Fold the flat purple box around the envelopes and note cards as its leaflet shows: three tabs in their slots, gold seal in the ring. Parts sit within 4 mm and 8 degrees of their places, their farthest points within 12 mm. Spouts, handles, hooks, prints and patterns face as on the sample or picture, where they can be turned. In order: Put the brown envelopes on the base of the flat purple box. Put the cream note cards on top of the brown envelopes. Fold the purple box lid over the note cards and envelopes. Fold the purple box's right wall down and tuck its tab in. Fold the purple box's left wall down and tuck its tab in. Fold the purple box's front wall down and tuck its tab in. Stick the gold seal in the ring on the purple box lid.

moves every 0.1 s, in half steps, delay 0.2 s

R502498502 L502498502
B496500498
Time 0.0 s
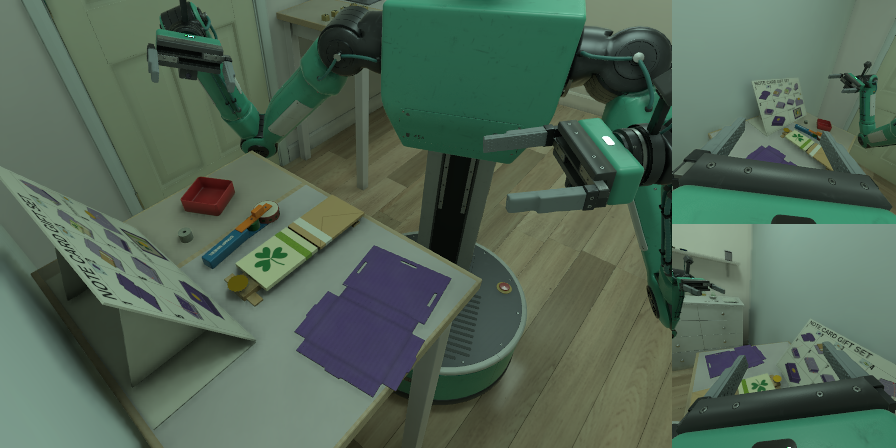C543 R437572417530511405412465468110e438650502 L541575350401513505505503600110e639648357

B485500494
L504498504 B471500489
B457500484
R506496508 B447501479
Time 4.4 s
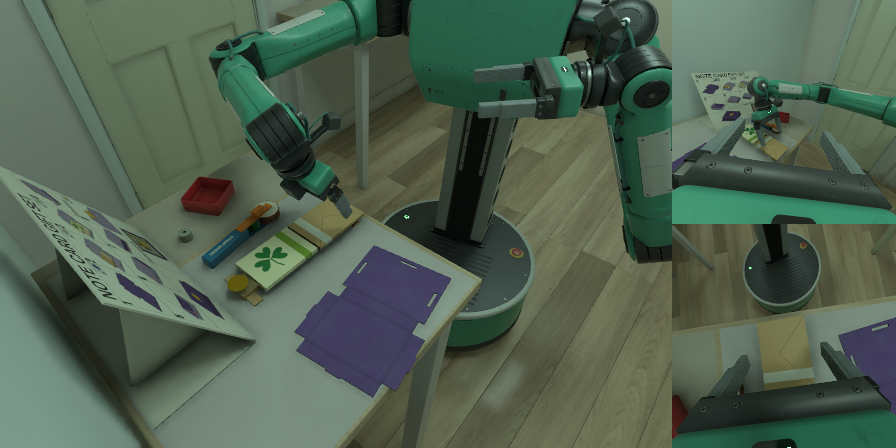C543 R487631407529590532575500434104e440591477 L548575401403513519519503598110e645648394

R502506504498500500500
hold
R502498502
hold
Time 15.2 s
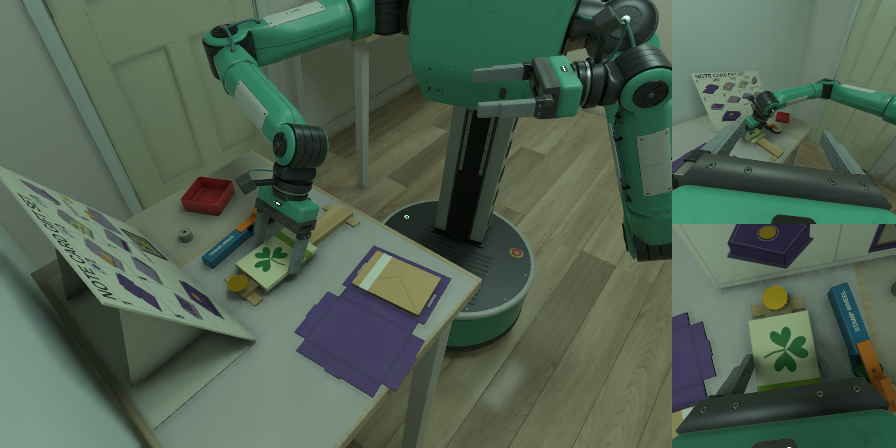C543 R463643382471591469426500568088e437584481 L548575401403513519519503598110e646648395

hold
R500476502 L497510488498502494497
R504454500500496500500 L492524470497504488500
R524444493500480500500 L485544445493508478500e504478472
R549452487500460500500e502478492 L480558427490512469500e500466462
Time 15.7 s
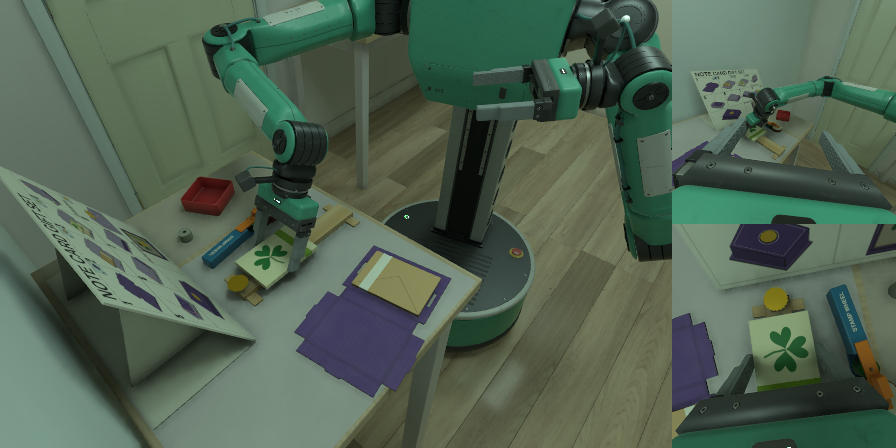C543 R463642382471591469426500568088e437584481 L548575400403515519520503598108e646648394

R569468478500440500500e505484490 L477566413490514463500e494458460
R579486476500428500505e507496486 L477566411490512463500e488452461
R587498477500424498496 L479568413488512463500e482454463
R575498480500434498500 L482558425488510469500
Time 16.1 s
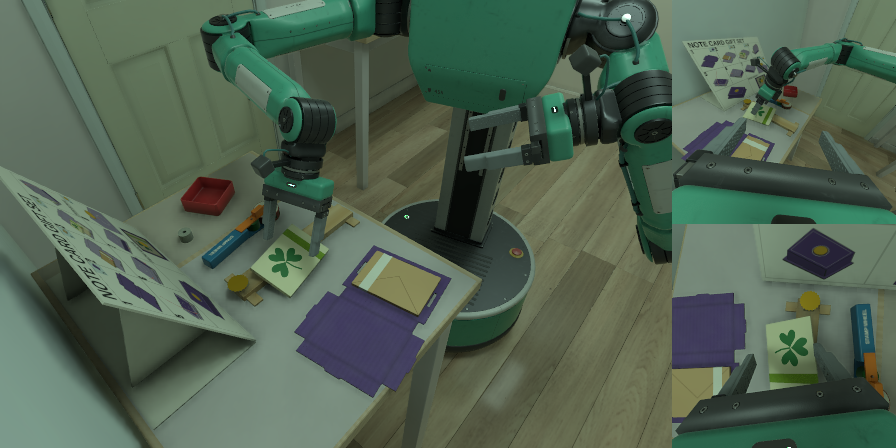C543 R472632379480590462411499546084e437579480 L544587385410535526528503596107e646641387

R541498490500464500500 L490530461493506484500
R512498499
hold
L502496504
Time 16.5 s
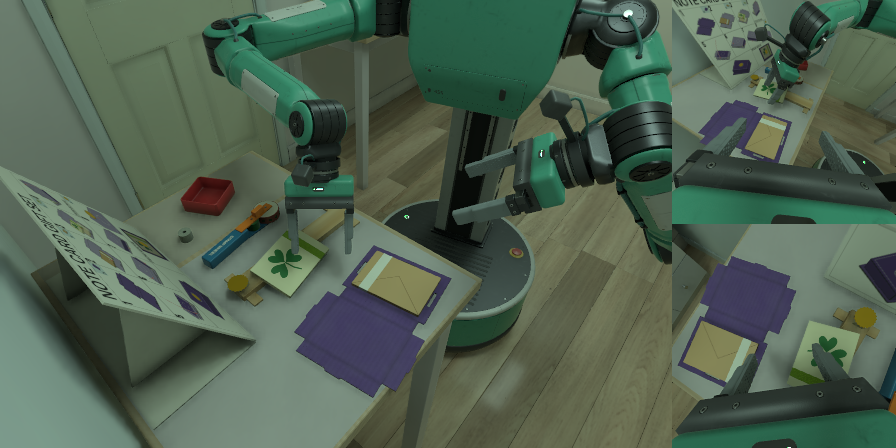C543 R486632375498591458400500504080e438580478 L540598370421554529536503593107e643633381

hold
R498498502500502502521
R490494505502510504500
R479488511503524510500
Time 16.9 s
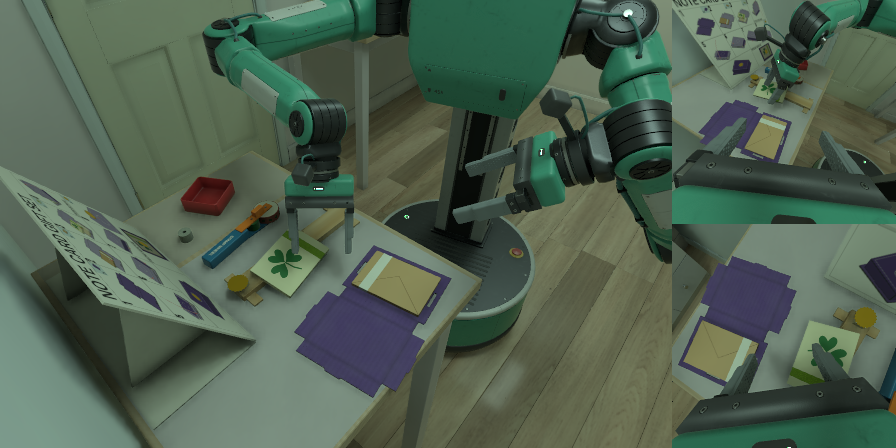C543 R486632375498591458400500503080e439580477 L540598370421554529536503593107e643633381

R465482518507542516500
R455478524511552521500
R451480523513552521500
R457492520513546519500
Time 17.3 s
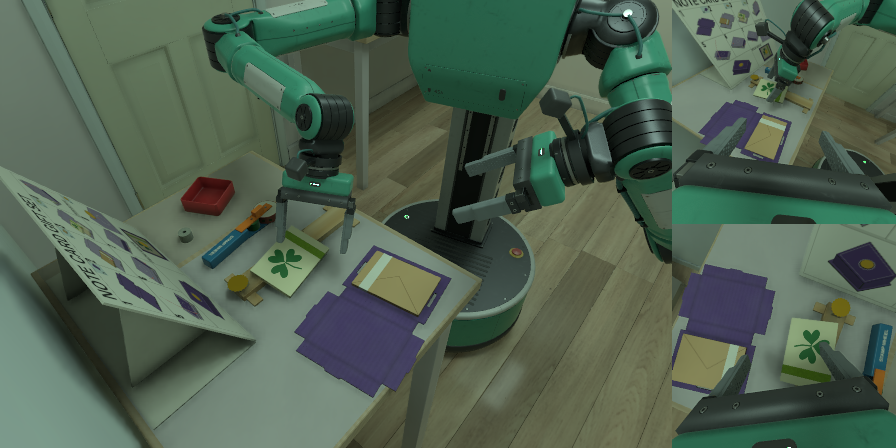C543 R480630377482591464404490525101e439577476 L540598370421554529536503593107e643633381

R467516512509530513500
R476536505506516506500
R482538501
R490526499
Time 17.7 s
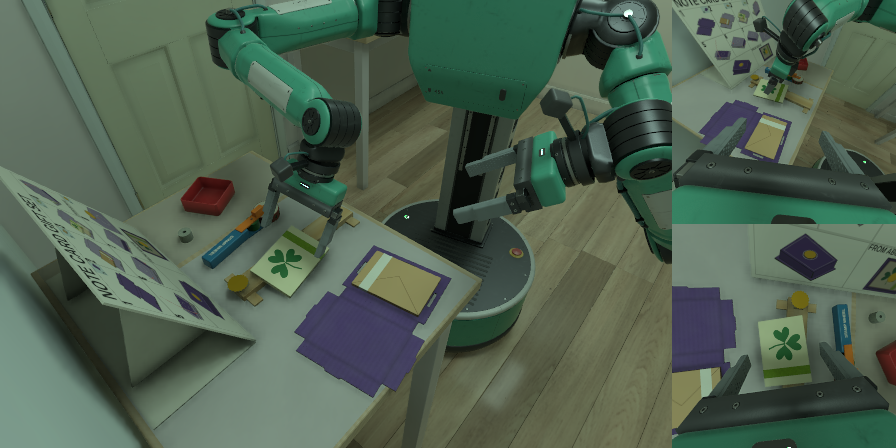C543 R472631380463591479416477549101e443574471 L540598370421554529536503593107e643633381

R496512502
R500502502
hold
hold
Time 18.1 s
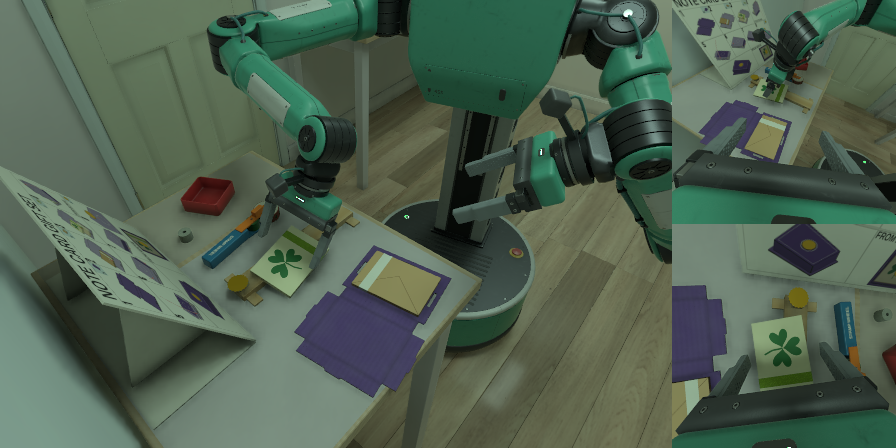C543 R470636380463591480417477550101e443577470 L540598370421554529536503593107e643633381

hold
R500508502500502500500
R500520500500502498500
R500526500
R500524502
R502520502e502504496
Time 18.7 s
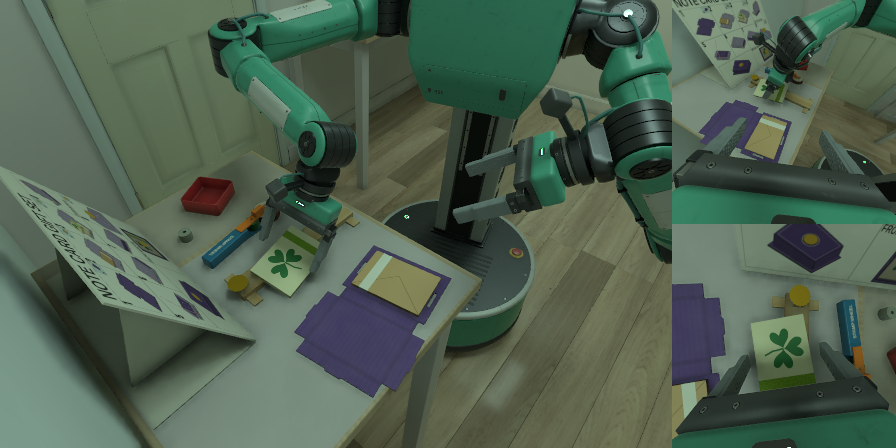C543 R470638380463591480417477551101e443578470 L540598370421554529536503593107e643633381

R502516502e504504494
L500498502
R500502502
hold
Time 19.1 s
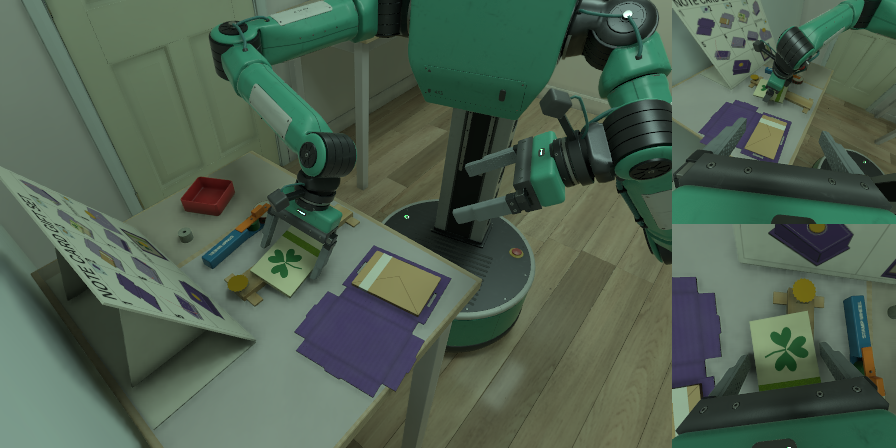C543 R470643380463591480417477551101e443579470 L540598370421554529536503593107e643633381

R500498502500500500496
hold
R500498502500500500496
R500498502500500500496
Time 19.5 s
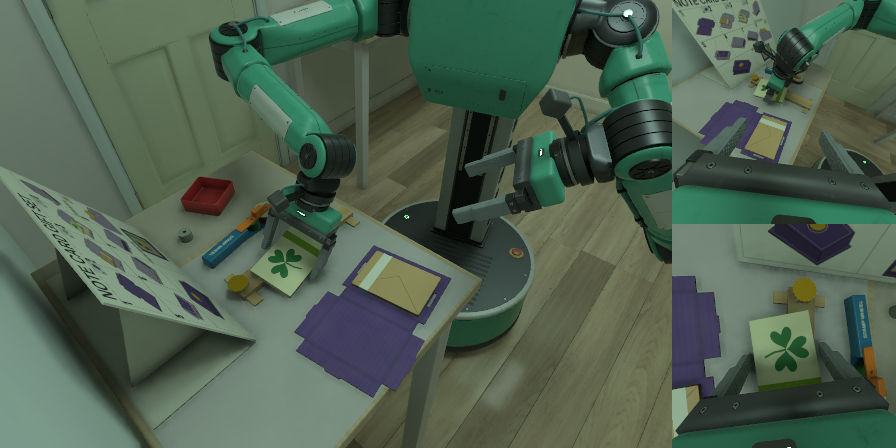C543 R470643380463591480417477551097e443580470 L540598370421554529536503593107e643633381

R500498502500500500496
R500498502498500500496
R502498502498500500496
R502498502500500500496
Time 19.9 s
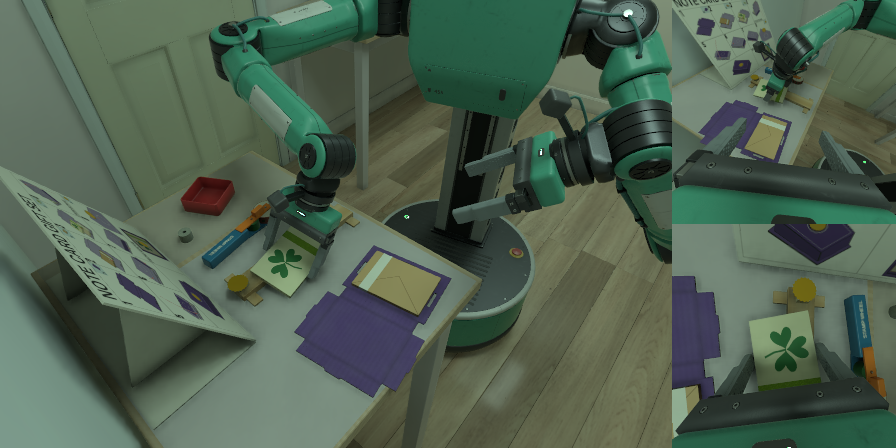C543 R470643380463591480417477551091e443580470 L540598370421554529536503593107e643633381

hold
R500498502500500500496
R500498502500500500505
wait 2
R500478502
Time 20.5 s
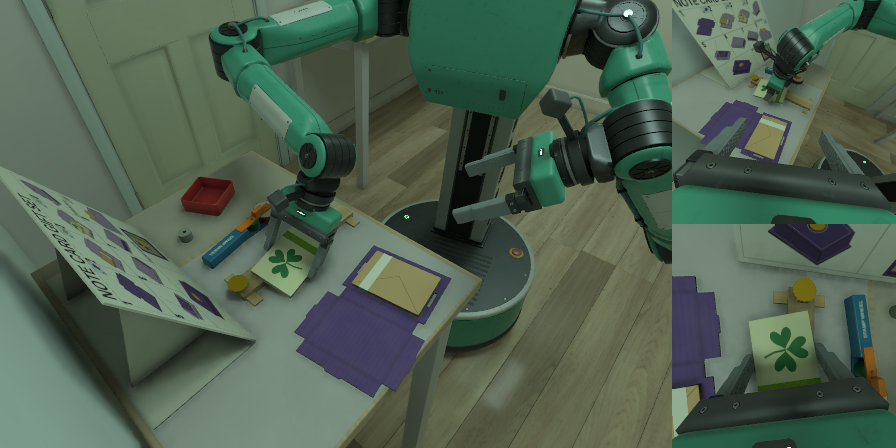C543 R470643380463591480417478551088e443580470 L540598370421554529536503593107e643633381

R502460500500498500500
R518448495498486498500
R537450490498468494500
R557464483496450492500
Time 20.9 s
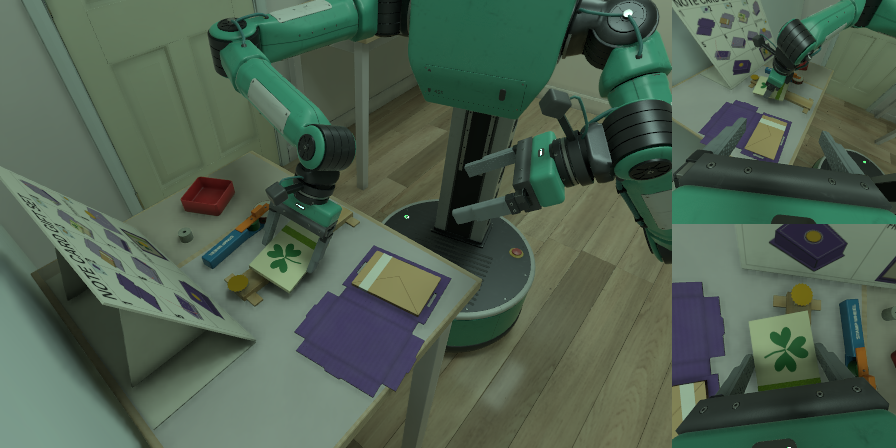C543 R470639379463591480416478550088e443578470 L540598370421554529536503593107e643633381

R571484480495436490500 L500500500
R579494476495428490500 L497510488498502494500
R579496478497428490500 L494522472495504488500
R581496478497428488500 L487538447491508479500
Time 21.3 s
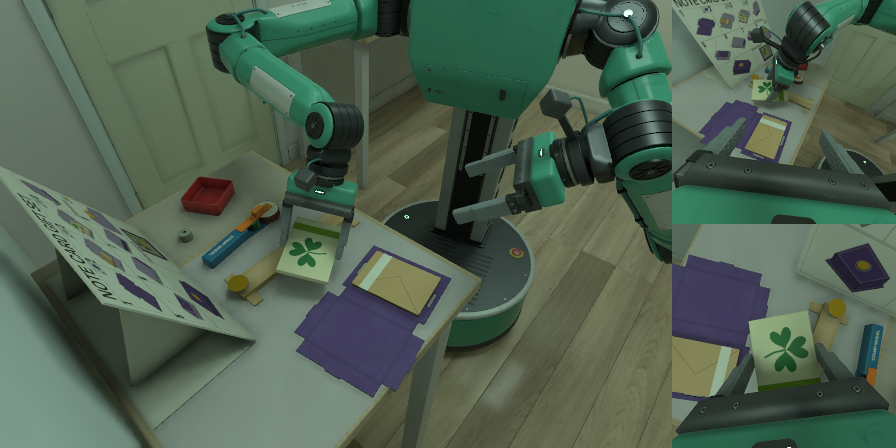C543 R483632375480592466402484514088e442576471 L540599370421554529536503593107e643633381

R583496482499428488500 L482554427488510471500
R581496484501428488500 L480560417486512467500
R581496484501428488500 L481562413484512465500
R579498486503430488500 L483562411484512465500
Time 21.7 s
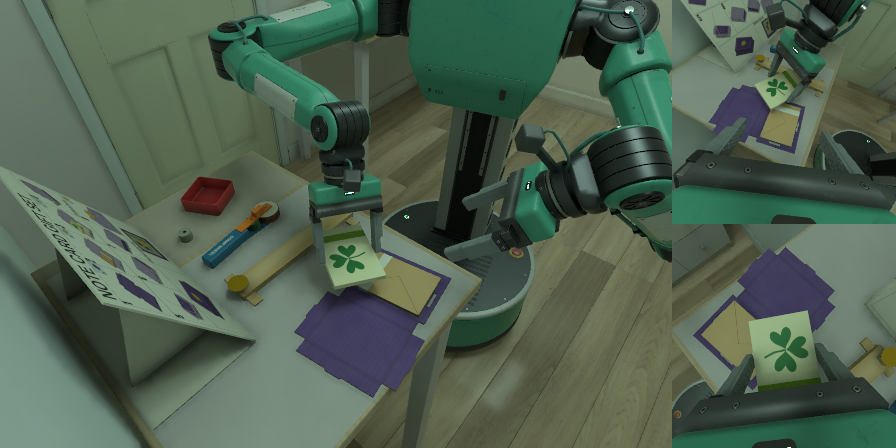C543 R500631371507592461407492463088e443579470 L537608357433568530542502590107e639627377

R575504490503434490500 L483560411482512467500e435448480
R556516493500450492500 L484554421484510471500
R536532498500466494500 L486544433485508475500
R518534501 L491530453487506481500
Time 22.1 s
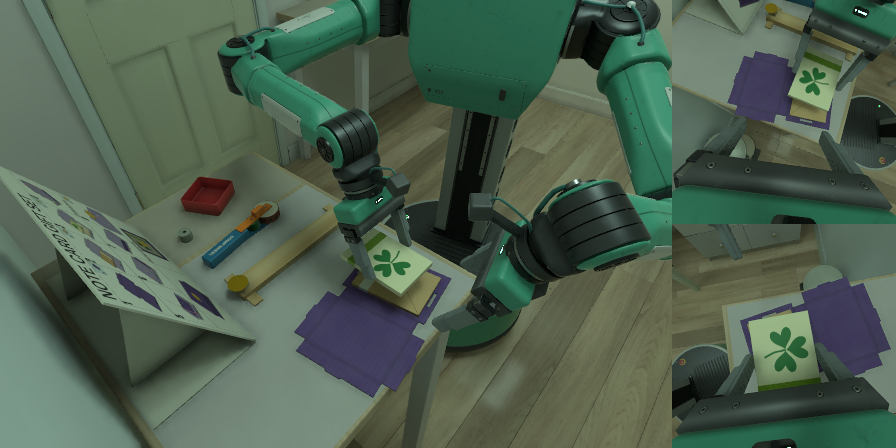C543 R514632368529591471432499427088e449584463 L534620340452583528550501586107e628616372

R506530502500494500500 L494518472491504489500
R500514502 L499506488
R500504502 L500500496498500498500
hold
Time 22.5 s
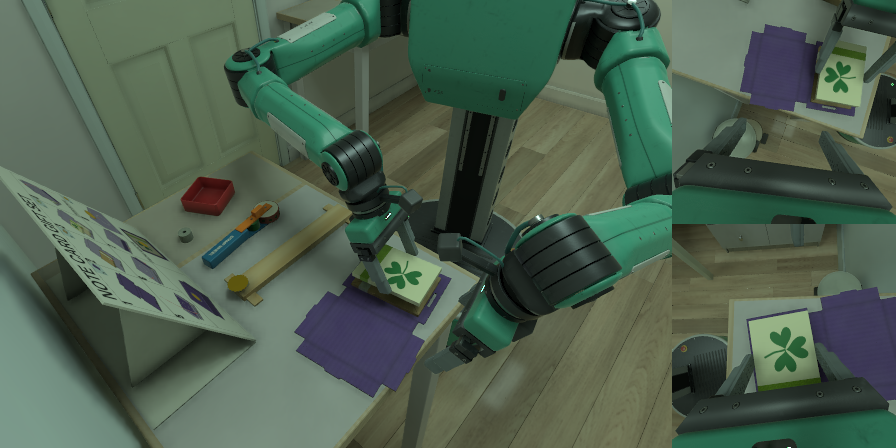C543 R519639368536590477445501417088e452589461 L531628329466591523555500583107e619609370

hold
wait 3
L502496504
L502496506
hold
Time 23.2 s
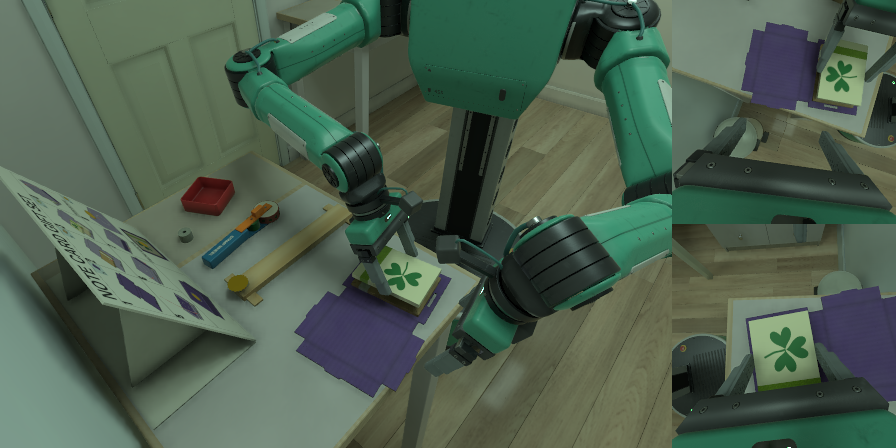C543 R519639368536590477444500417088e452590460 L531628329466591523555500584107e619608370

hold
hold
R500508502502500502500
R500518504504500502500
R502520504
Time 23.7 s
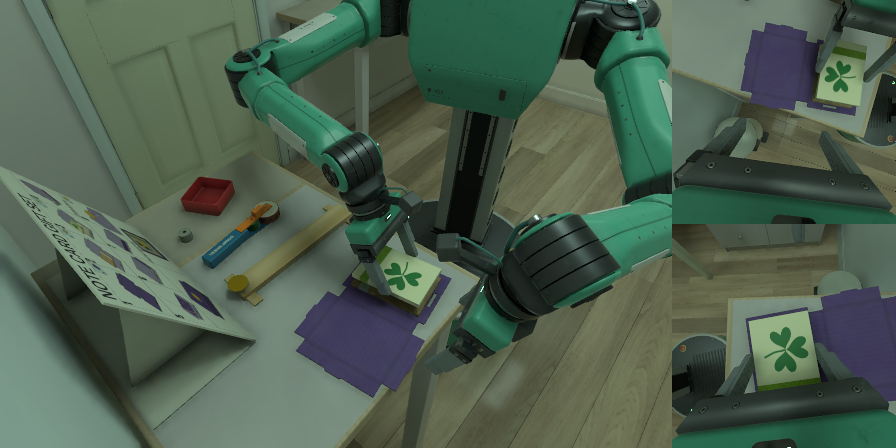C543 R519639368536590476444500417088e452590460 L531628329466591522555500584107e619608370

R500516502
R500508502
R500502502500500500513
hold
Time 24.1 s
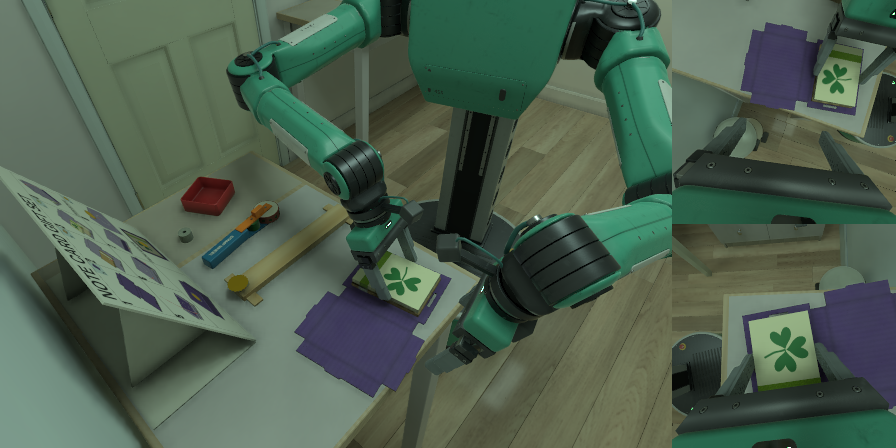C543 R519643368535591478444501417088e452591460 L532628329466591523555500584107e619608370

hold
hold
hold
hold
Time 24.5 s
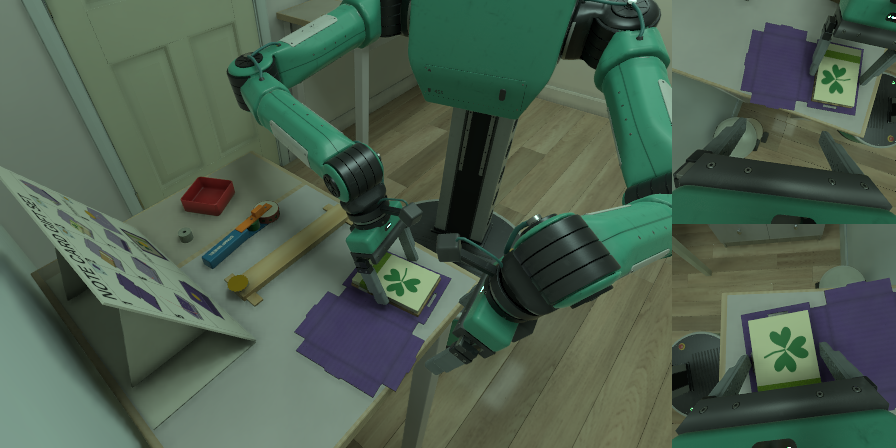C543 R519644368535591478445501417101e452592460 L532628329466591523555500584107e619608370

R502478502e502484494 L484504505
R500460504496500502500 L466512508
R499460512480498507500 L443524515
R499476522461496512460 L435532517
R498486530449496513460 L447538515
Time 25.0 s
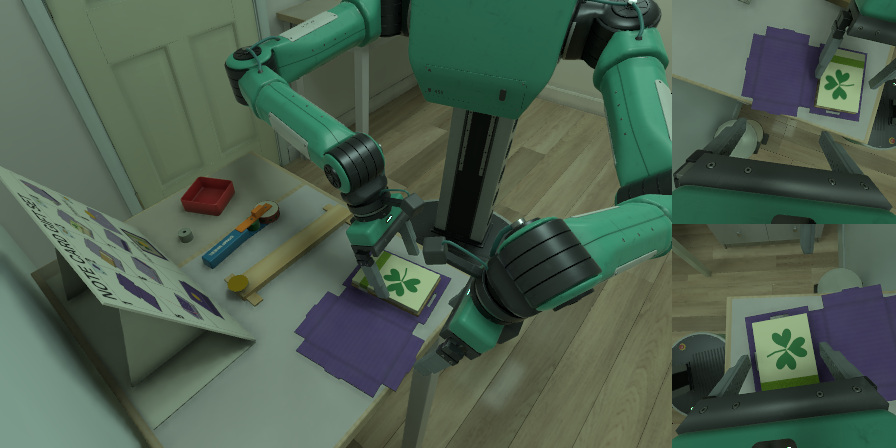C543 R519639368534591476444499417101e452588460 L527630330466591523555500584107e616608371

R500492530447496513460 L472540508
R503504524461498510460 L492538504
R505510512480498507460 L500530502
R504510504494498502460 L502516500
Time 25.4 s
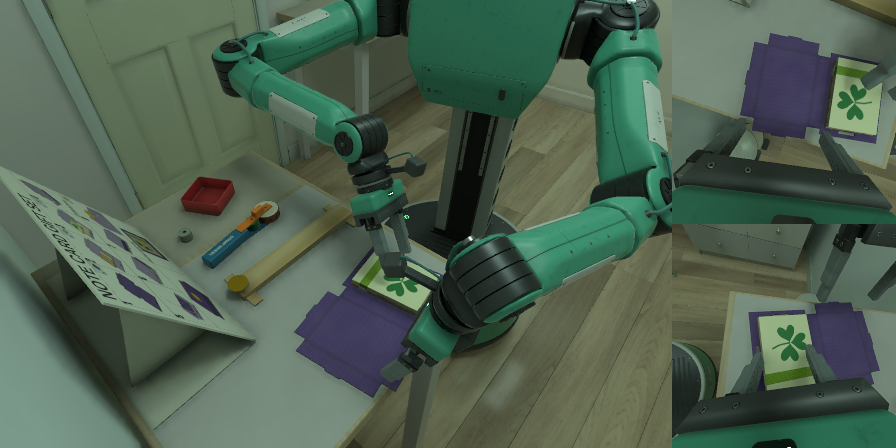C543 R519637373528582450448469421061e443588471 L518637332466591523555499584107e608610373

R500504502498500500500
hold
hold
hold
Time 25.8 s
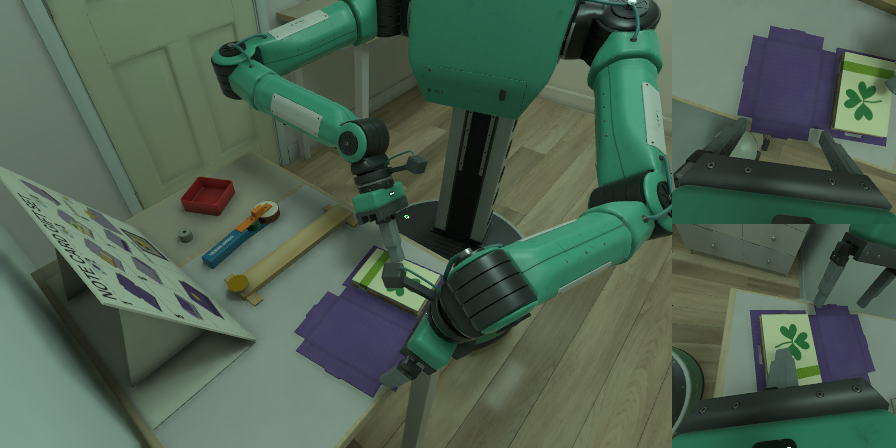C543 R519638374526577442449460424000e442591474 L517642332466591523555500584107e608611373

R502498500
hold
hold
R502500502 L498510500
R502504502 L496522498502502500500
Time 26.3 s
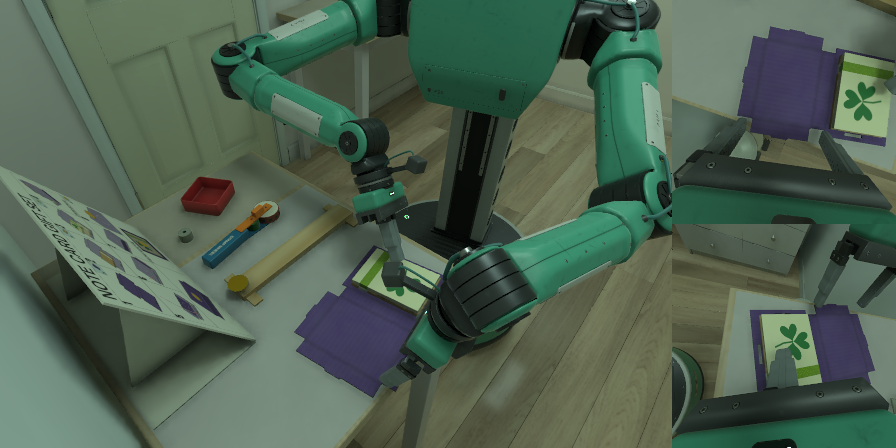C543 R519638374526578442449460424000e442591474 L517641332466591523555500584107e608611373

R502508502 L496526500
R500510502 L500520500
R502510502 L502516502
R502510502 L502512502
